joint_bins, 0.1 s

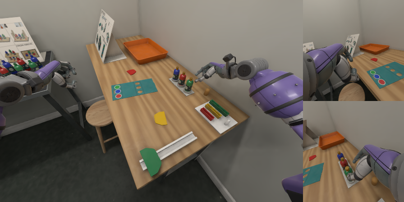R joints 50 56 -12 95 62 -51 53, 604 -344 912, 31 59 -75, 88 -47 0, 25, tips 15 19 125, 15 74 125, 6 44 74, -10 40 66. L joints 62 53 -26 107 50 -43 42, 622 215 973, 39 -46 -80, -91 -5 -42, 15, tips 17 -26 106, 17 -68 108, 6 -44 75, -10 -41 66. Torso joints 389. Base. Head -11 48. Camera 177 -16 1266, 65 -13 -74, -20 -98 0

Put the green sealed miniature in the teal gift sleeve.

129 125 126 127 124 128 129 51 128 129 128 128 127 128 128 128 128 128 128 128 128 128 128 128 128 128 128 41 128 128 128 128 128 128 128 128 128 128 128 128 128 128 128 128 128 128
